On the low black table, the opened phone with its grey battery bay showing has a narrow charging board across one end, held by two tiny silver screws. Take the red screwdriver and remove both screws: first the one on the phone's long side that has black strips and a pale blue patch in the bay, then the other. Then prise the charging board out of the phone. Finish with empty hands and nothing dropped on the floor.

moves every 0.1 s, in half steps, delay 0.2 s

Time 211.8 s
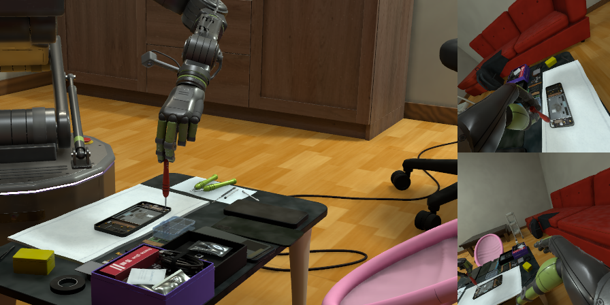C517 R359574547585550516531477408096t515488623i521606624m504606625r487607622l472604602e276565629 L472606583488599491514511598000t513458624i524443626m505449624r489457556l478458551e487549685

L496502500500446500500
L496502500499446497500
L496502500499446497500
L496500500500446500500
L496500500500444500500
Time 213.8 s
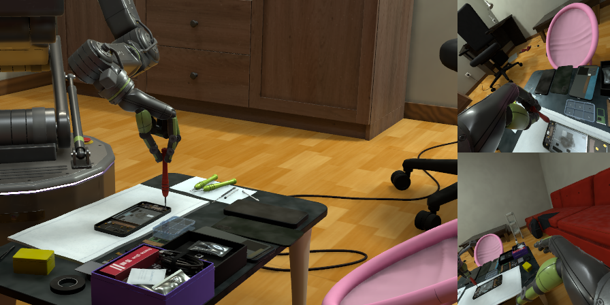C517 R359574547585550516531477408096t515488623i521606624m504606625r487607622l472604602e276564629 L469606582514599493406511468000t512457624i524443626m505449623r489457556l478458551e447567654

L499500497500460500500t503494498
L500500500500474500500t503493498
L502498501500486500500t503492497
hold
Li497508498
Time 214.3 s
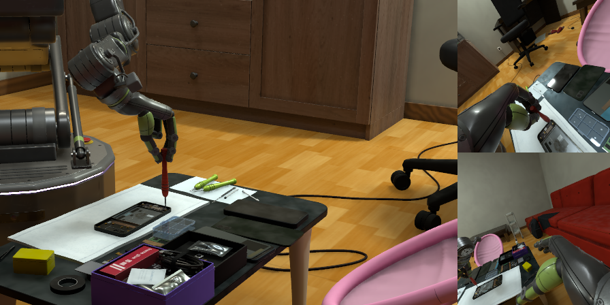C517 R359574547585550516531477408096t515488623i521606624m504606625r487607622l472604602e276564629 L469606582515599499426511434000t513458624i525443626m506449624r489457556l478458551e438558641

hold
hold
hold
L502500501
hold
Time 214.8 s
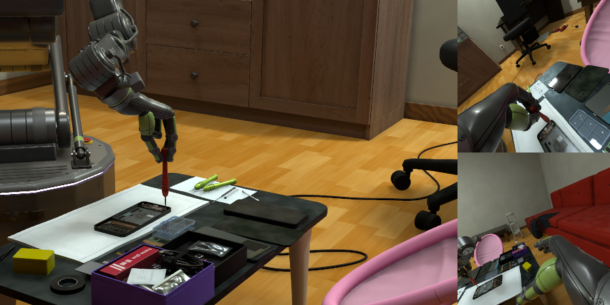C517 R359574547585550516531477408096t515488623i521606624m504606625r487607622l472604602e276564629 L469606582515599500427511432000t513458624i525443627m506449624r489457556l478458551e438557641

L502500501t502491497i498509497
hold
L502500501
Lt502490497m499502499
hold
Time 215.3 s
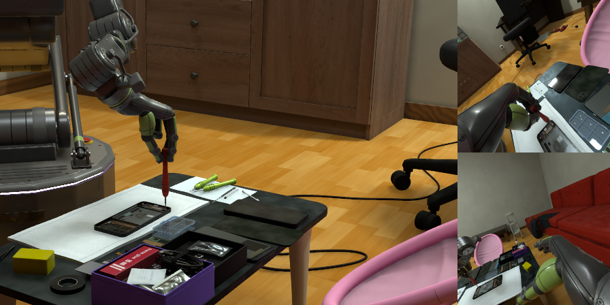C517 R359574547585550516531477408096t515488623i521606624m504606625r487607622l472604602e276564629 L470606582515599500427511432000t514458624i525443627m506449624r489457556l478458551e438557641

L500496500
L500488500
L502488501t502492497
L502492501t502494498i498507498m501501500
Li498507497
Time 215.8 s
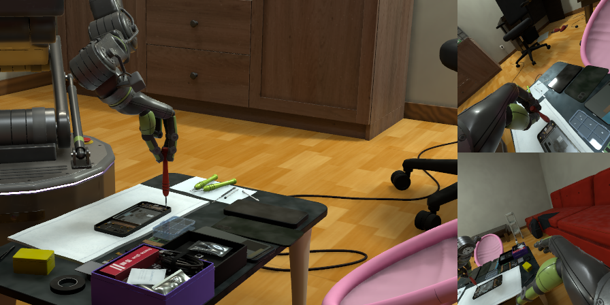C517 R359574547585550516531477408096t515488623i521606624m504606625r487607622l472604602e276564629 L469606582515599500427511432000t513458624i525443627m505449624r489457556l478458551e438557640

hold
hold
hold
L498496503499518502500e501528522
L497494505498538503500
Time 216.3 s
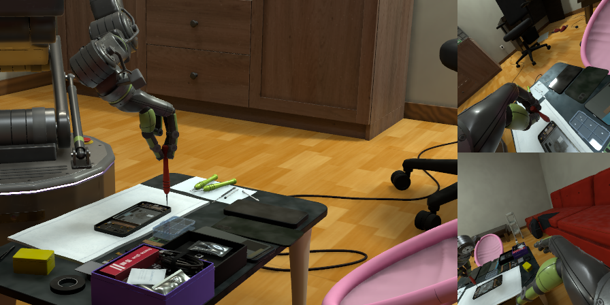C517 R359574547585550516531477408096t515488623i521606624m504606625r487607622l472604602e276564629 L470605582515599500427511432000t513458624i525443626m506449624r489457556l478458551e439557641

L500496507498554503500
L501496506499566502500t502492497i497508498m500501499
L501498506500574500500t502490497m500502499
L502498504500574500500t502490496i497509497
L502500504500574500500e562516570
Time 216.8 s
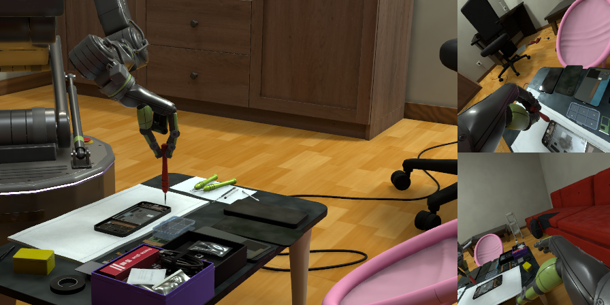C517 R359574547585550516531477408096t515488623i521606624m504606625r487607622l472604602e276565629 L469604582512599493407509465000t513458624i525443626m506449624r489457556l478458551e444568653

L504500505500574500500
L504500505500574500500
L505498503499574502500
L507498504499574502500e567476563
L507498504499572502500e565466558
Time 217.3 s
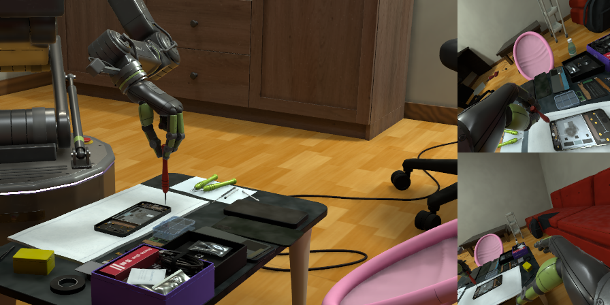C517 R359574547585550516531477408096t515488623i521606624m504606625r487607622l472604602e276565629 L470604583506599487407510534000t514458624i525443626m506449624r489457556l478458551e460572672

L507500504501574503500
L508498503499576502500
L509498501499574502500
L510500499501572503500
L511498497499570502500
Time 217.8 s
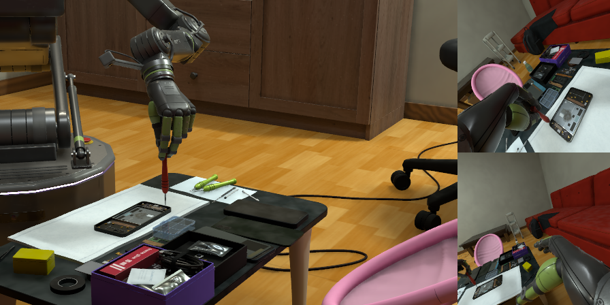C517 R359574547585550516531477408096t515488623i521606624m504606625r487607622l472604602e276565629 L471604584496599487453509588000t514458624i525443626m506449624r489457556l478458551e477563686

L509498496499568502500
L508498495499568502500
L507500497499566502500
L504500498499558502500
L500500496499546502500
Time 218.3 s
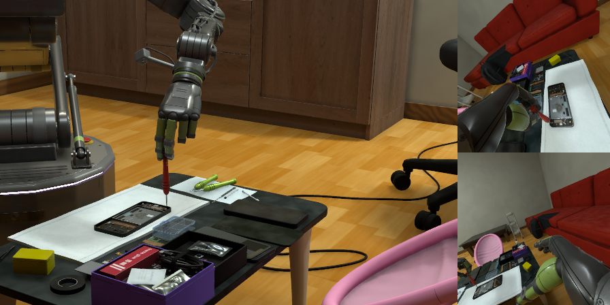C517 R359574547585550516531477408096t515488623i521606624m504606625r487607622l472604602e276565629 L472605584489599493518509598000t514458624i525443626m506449624r489457556l478458551e485552685

L499498497500528500500
L500498500
hold
Lt500490497
hold
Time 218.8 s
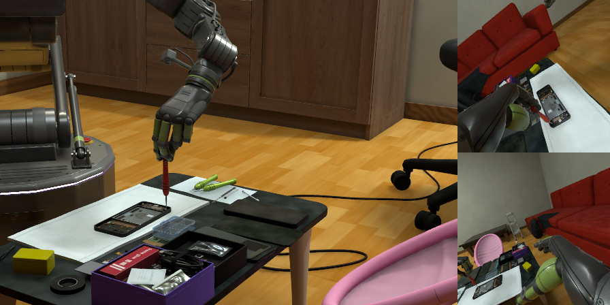C517 R359574547585550516531477408096t515488623i521606624m504606625r487607622l472604602e276565629 L472605583486599498550509586000t514458624i525443626m506449624r489457556l478458551e482552677

hold
hold
L499496502
hold
L500496500
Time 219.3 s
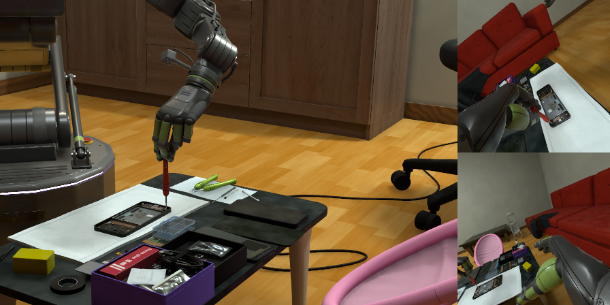C517 R359574547585550516531477408096t515488623i521606624m504606625r487607622l472604602e276565629 L472605583487599498550509586000t513458624i525443626m506449624r489457556l478458551e482552677

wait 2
L498498499
hold
L498500499
hold
L499500502
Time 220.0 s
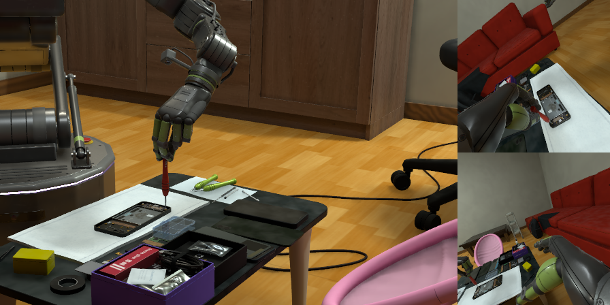C517 R359574547585550516531477408096t515488623i521606624m504606625r487607622l472604602e276565629 L472605583487599498550509586000t513458624i525443626m506449624r489457556l478458551e482552677

hold
hold
hold
L500500500500488500500
L502500501501474503500e512494522
L501500503502460501500
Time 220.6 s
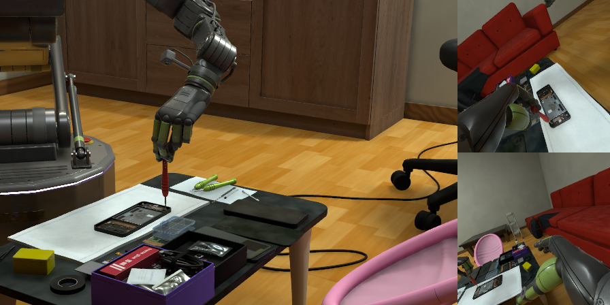C517 R359574547585550516531477408096t515488623i521606624m504606625r487607622l472604602e276565629 L472605583487599497550509586000t513458624i525443626m506449624r489457556l478458551e482552677

L500500504501450498500
L497500505500446500500
L495500504499446502500
L493500503500444500500
L494500501500444500500
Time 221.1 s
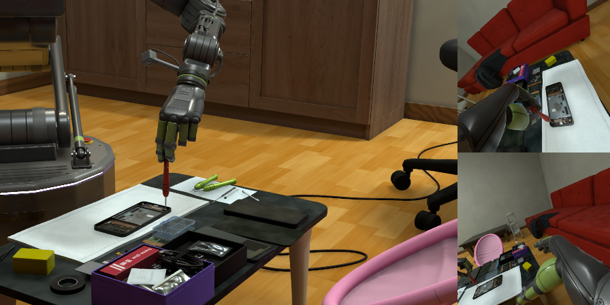C517 R359574547585550516531477408096t515488623i521606624m504606625r487607622l472604602e276565629 L472606583488599493514508599000t513458624i525443626m506449624r489457556l478458551e486551685

L494500501500444500500
L496500500500446500500
L496500500500444500500
L496500500500442500500t499490496i498508497
L496500500501444498500
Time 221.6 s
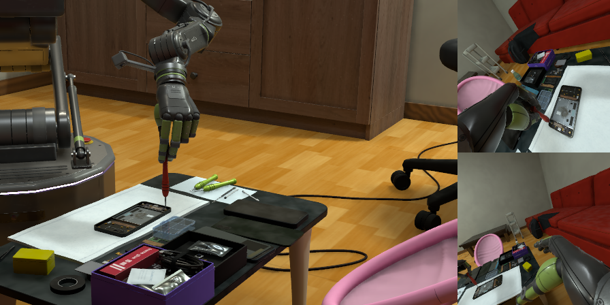C517 R359574547585550516531477408096t515488623i521606624m504606625r487607622l472604602e276565629 L471606584492599487463509592000t513458624i525443626m506449624r489457556l478458551e482557687

L496498500501444498500
L496498500501444498500t503490496
L497500498500444500500
L495500497500446500500t502490497
L497498498503446499500
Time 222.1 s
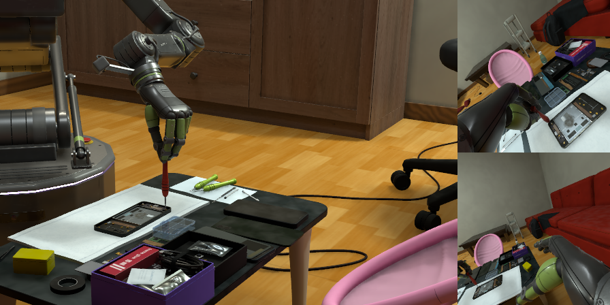C517 R359574547585550516531477408096t515488623i521606624m504606625r487607622l472604602e276565629 L470606583500599485421509561000t513458624i525443626m506449624r489457556l478458551e471567680

L496498500503444499500
L496500500500446500500
L497500498500458500500
L498500499503472499500
L500500500503486499500
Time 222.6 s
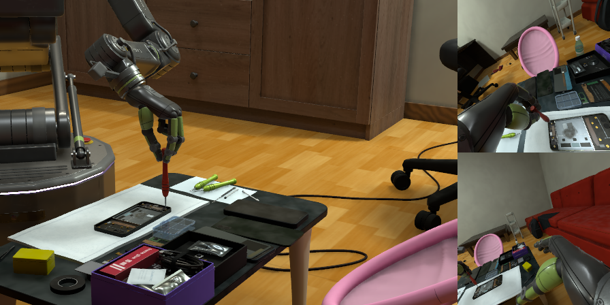C517 R359574547585550516531477408096t515488623i521606624m504606625r487607622l472604602e276565629 L470606583507599487401509514000t514458624i525443626m506449624r489457556l478458551e458571667

L499500502500496500500t501494498i498507498m500501500
hold
hold
L500492500
L500484500500502500500
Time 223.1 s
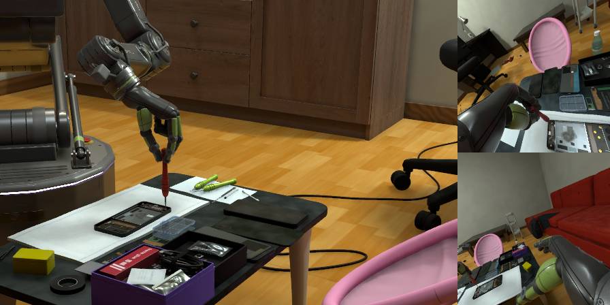C517 R359574547585550516531477408096t515488623i521606624m504606625r487607622l472604602e276565629 L469606583509599488400509500000t513458624i525442626m506449624r489457556l478458551e454571663

L501486503500516500500e522494514
L498494506500534500500
L496496510500552500500
L489494514500564500500t501493497m500501499
L482492517499568497500t501492497i498508497
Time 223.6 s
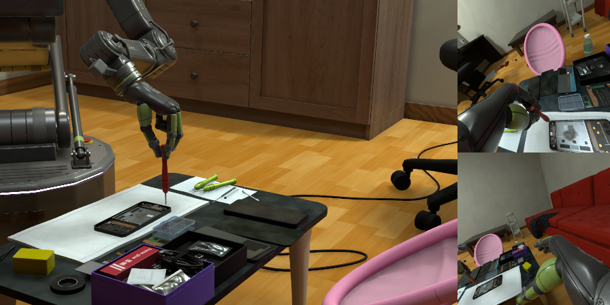C517 R359574547585550516531477408096t515488623i521606624m504606625r487607622l472604602e276565629 L469604583508599487401509513000t514458624i525443626m506449624r489457556l478458551e458570667

L477494518498572496500t501492497e559478568
L473494521498572496500t502490497i497508497e559470563
L472496522499570494500t503490496i497508497m499502498e554466557
L473498521500570493500i497509497m499502499
L474498519500570493500
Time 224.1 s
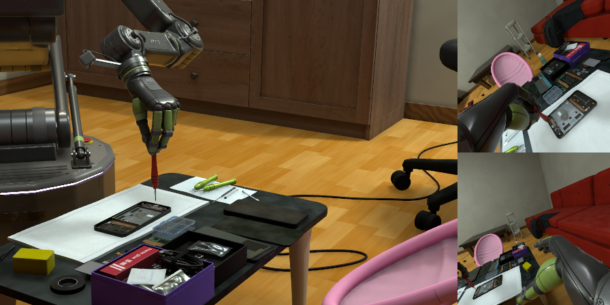C517 R359574547585550516531477408096t515488623i521606624m504606625r487607622l472604602e276565629 L464603587502599484430513570000t513458624i526443626m506449624r489457556l478458551e473566684

L475500517499570490500
L479504515500570488500
L483506513501570487500
L487506509502568485500
L493506503503552488500
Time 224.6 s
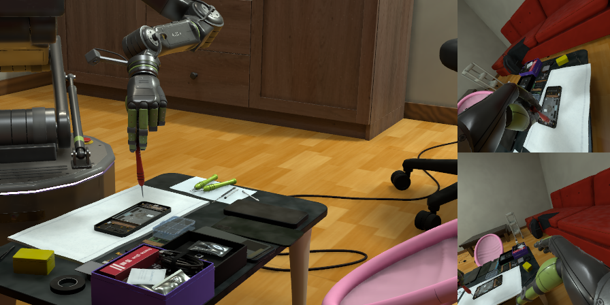C517 R359573547585550516531477408096t515488623i521606624m504606625r487607622l472604602e276565629 L456603592501599484490516598000t513457623i525443626m505450624r489457556l478458551e485555694

L497504501501536491500
L500500500500520496500t503492498i497508498
Lt503494498i498507498m501501500
hold
L500498500t503493498
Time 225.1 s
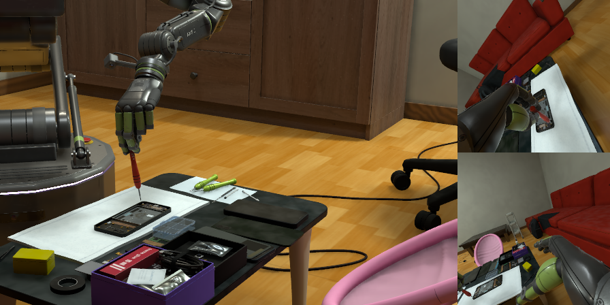C517 R359574547585550516531477408096t515488623i521606624m504606625r487607622l472604602e276565629 L454605594505599485534513593000t513458623i525443626m505450624r489457556l478458551e489547692

hold
hold
hold
L499502497503498499500
L498506496504498500500
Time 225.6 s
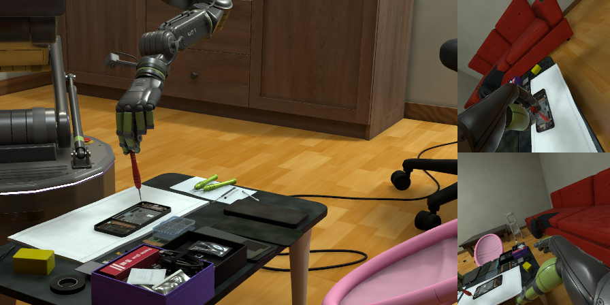C517 R359574547585550516531477408096t515488623i521606624m504606625r487607622l472604602e276565629 L454605594504599485534513593000t513458624i525443627m506450624r489457556l478458551e489547692

L499506497
L500506500
L497506501499500497500
L493506503499500494500
L489506507495500490500
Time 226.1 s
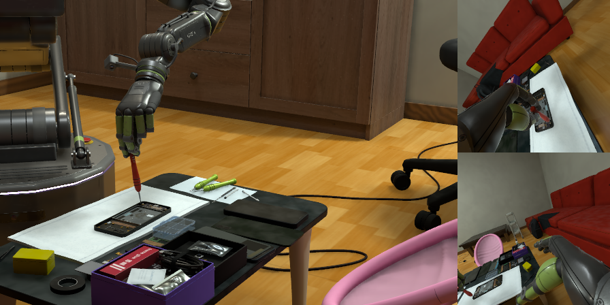C517 R359574547585550516531477408096t515488623i521606624m504606625r487607622l472604602e276565629 L454606593504599487533511594000t513458624i525443627m506450624r489457556l478458551e489548691

L484506511490500482500
L478508512488500478500
L478510512486500477500t502491497
L481510512487500480500t502489496i497508497m500501499
L485508509491498485500
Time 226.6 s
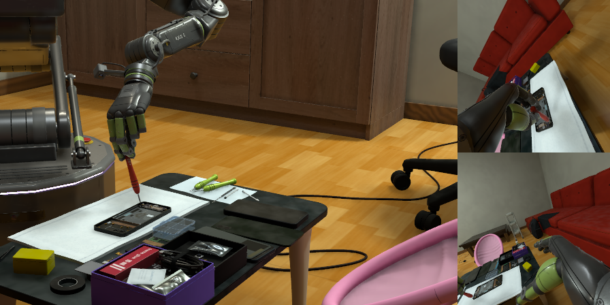C517 R359573547585550516531477408096t515488623i521606624m504606625r487607622l472604602e276565629 L452608595515597482534512593000t514458624i525443627m506450624r489457556l478458551e486552693

L490504505496500491500
L497502501498500496500m500502499
L500500500
hold
hold
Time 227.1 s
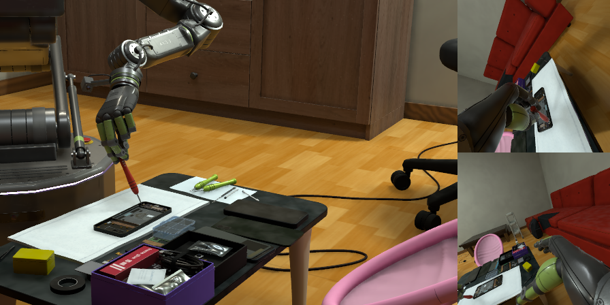C517 R359574547585550516531477408096t515488623i521606624m504606625r487607622l472604602e276565629 L448610596528592474536515592000t513457624i525443627m506450624r489457556l478458551e483557695

hold
L498502506496504495500
L494508510492508490500
L488512511491506485500t501494498i498508497m500501500
L485512509490502482500e485522509
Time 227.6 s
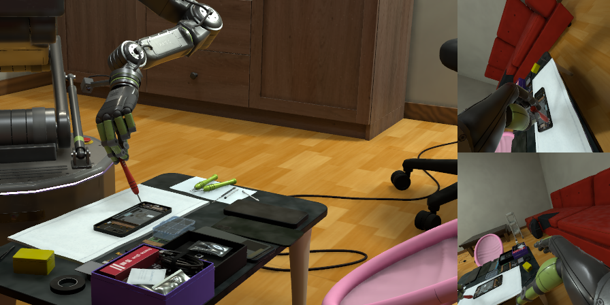C517 R359574547585550516531477408096t515488623i521606624m504606625r487607622l472604602e276565629 L448610597529591472537516592000t514458624i525443627m506450624r489457556l478458551e483557696

L485514509488500481500e479526511
L485514509488498481500i498507498e475530513
L485514509488500481500
L487516509488500481500t501492498
L489516507488500481500
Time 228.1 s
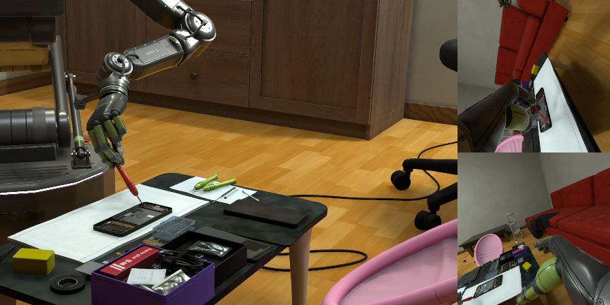C517 R359573547585550516531477408096t515488623i521606624m504606625r487607622l472604602e276565629 L445614599543582463542518589000t514458624i525443626m506450624r489457556l478458551e478564699

L490516505489500484500
L490514505491500485500
L491512506492500486500t501492497i497508497
L493508503494500491500
hold
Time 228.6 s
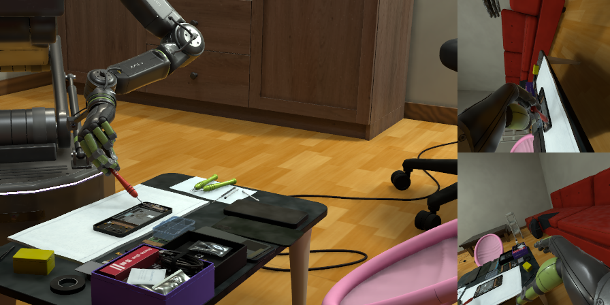C517 R359573547585550516531477408096t515488623i521606624m504606625r487607622l472604602e276565629 L442618601556570455545520587000t514458624i525443627m506450624r489457556l478458551e471571703

hold
Lt501491497i498509497
Lm500502499
L498504503498500496500
L495510504495500490500
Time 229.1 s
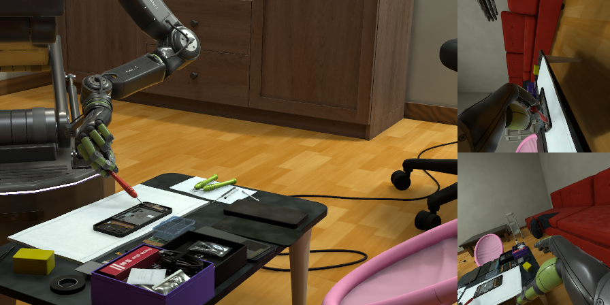C517 R359573547585550516531477408096t515488623i521606624m504606625r487607622l472604602e276565629 L442619601559566453546521587000t514458624i525442627m506450624r489457556l478458551e469572703

L491516506491500485500
L491518506487502483500t501490496
L491520506488502481500
L491518504488500481500
L492518505489500484500
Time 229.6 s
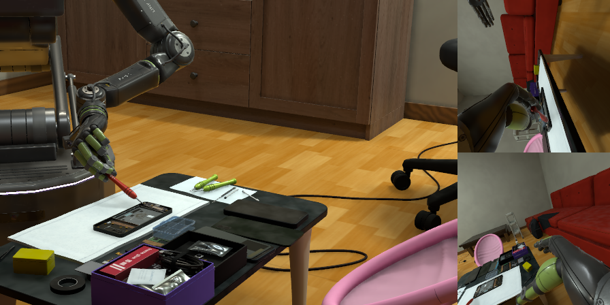C517 R359573547585550516531477408096t515488623i521606624m504606625r487607622l472604602e276565629 L440622602565556449548521585000t514458624i525443626m506450624r489457556l478458551e465576705

L495516504491500485500
L496512502493500489500
L496508502495502492500
L499504502t500493498i498507498m500501500
hold
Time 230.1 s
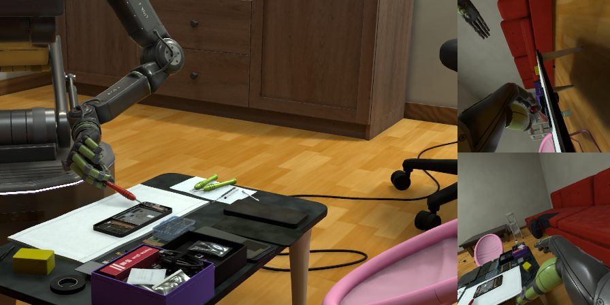C517 R359573547585550516531477408096t515488623i521606624m504606625r487607622l472604602e276565629 L439626603572541444552521583000t514458624i525443626m506450624r489457556l478458551e459580706

hold
hold
hold
L503500499
Lt500492497m500501499
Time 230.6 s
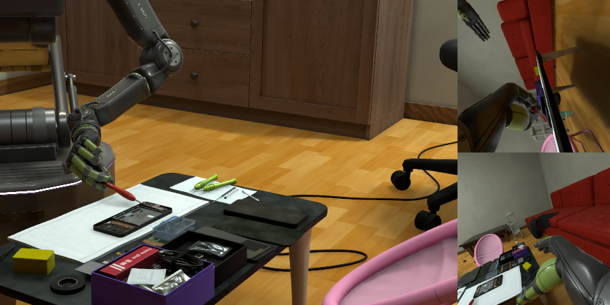C517 R359573547585550516531477408096t515488623i521606624m504606625r487607622l472604602e276565629 L439627603573539444553521582000t513458624i526443627m506450624r489457556l478458551e459580706

Lt503492497
Li497508497
hold
hold
Lt502493498i498507497
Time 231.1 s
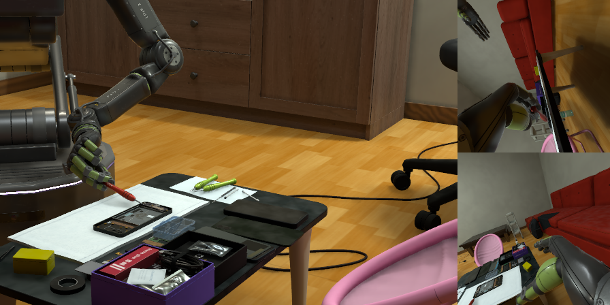C517 R359573547585550516531477408096t515488623i521606624m504606625r487607622l472604602e276565629 L439627603573539444553521582000t514458624i525443627m506450624r489457556l478458551e459580706

hold
hold
L502492497504498505500
L505484496509498513500
L509476494513498520500
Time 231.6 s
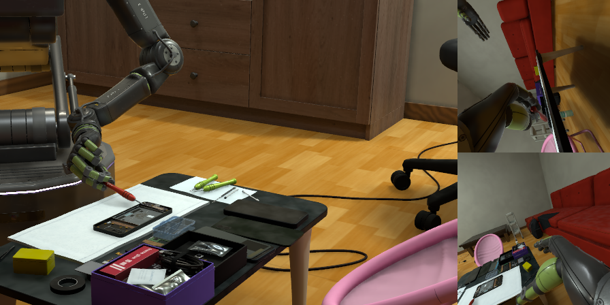C517 R359573547585550516531477408096t515488623i521606624m504606625r487607622l472604602e276565629 L439627603573539444553521582000t514458624i525443626m506450623r489457556l478458551e459580706

L510470492517500525500
L511466490520500529500
L513468491521500530500
L516468489521500530500
L516468489521498530500
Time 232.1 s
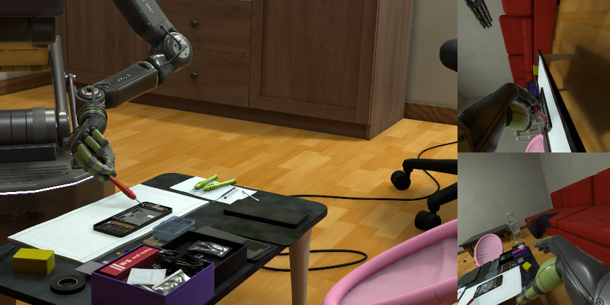C517 R359573547585550516531477408096t515488623i521606624m504606625r487607622l472604602e276565629 L441621601564560451548520586000t514458624i525443626m506450623r489457556l478458551e466575705

L519468488520498532500e547454470
L520470487520500532500
L523474486521500530500
L524474484520498532500
L527476484520498532500
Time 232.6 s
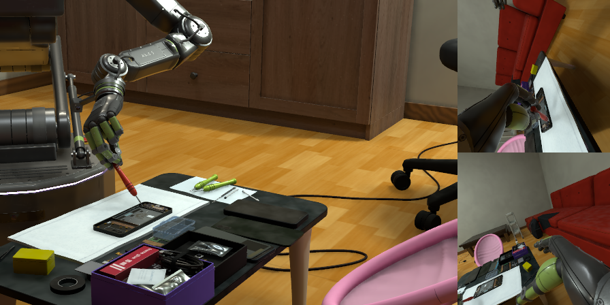C517 R359573547585550516531477408096t515488623i521606624m504606625r487607622l472604602e276565629 L445613599543583465542515589000t514458624i525443626m506450623r489457556l478458551e478564698

L528478482521500530500
L530482483521500530500t502492497i498508498
L527486487518498528500t501493498
L520490491512498519500t502492497
L511494497507500511500t501493498
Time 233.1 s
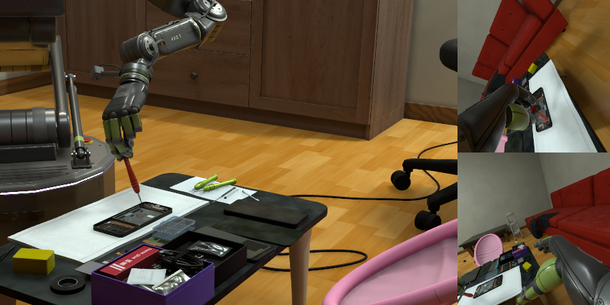C517 R359574547585550516531477408096t515488623i521606624m504606625r487607622l472604602e276565629 L451608595517597483538509592000t514458624i525443626m506450623r489457556l478458551e486551691

L504496500503500507500
L502498501501498503500
Lt502493498
hold
hold
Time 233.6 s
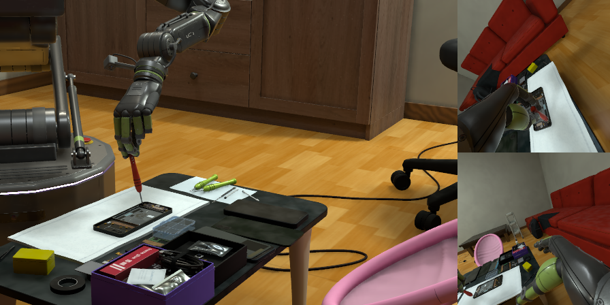C517 R359574547585550516531477408096t515488623i521606624m504606625r487607622l472604602e276565629 L454607594507599489536507593000t513458624i526443626m506450624r489457556l478458551e488548690

hold
hold
L497498501
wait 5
L498500503499500497500
L497502505497500493500
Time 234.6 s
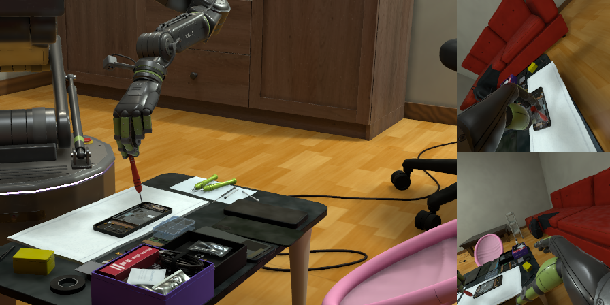C517 R359574547585550516531477408096t515488623i521606624m504606625r487607622l472604602e276565629 L454607594507599489536507593000t513458624i526443626m506450624r489457556l478458551e488548690

L490506508493500489500
L483508513489500484500
L478510517485500479500
L475512517483500475500
L476514516482500472500
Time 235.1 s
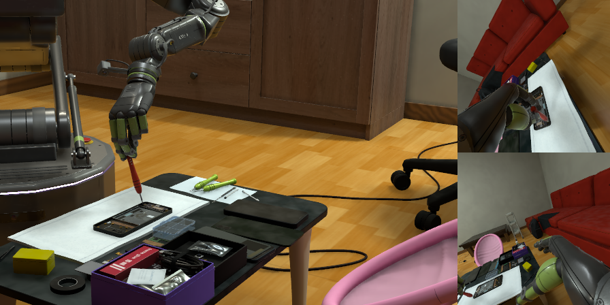C517 R359574547585550516531477408096t515488623i521606624m504606625r487607622l472604602e276565629 L452608595515598485537509593000t513458624i526443626m506450624r489457556l478458551e487551692

L476516516482500472500t502492497i497508497
L476518516482500472500t503491497
L477518514484500473500
L479518511483500475500
L482518510484500476500
